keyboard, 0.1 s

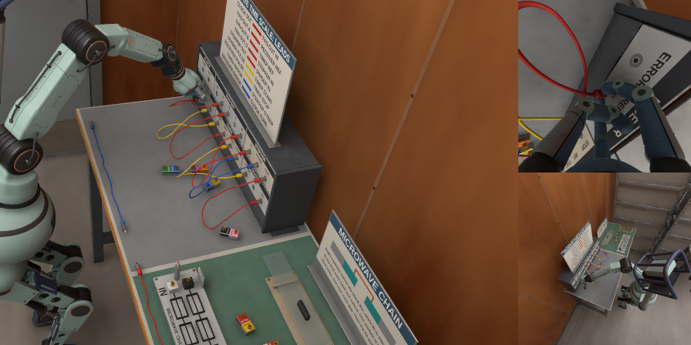R -10 1317 1760, 55 80 24, 74 -60 31, 18, tips 0 28 101, 11 -3 141, -11 -3 141. Base. Camera 1418, 11 68 72, 99 -16 0

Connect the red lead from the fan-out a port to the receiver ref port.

> d1 r1 x15
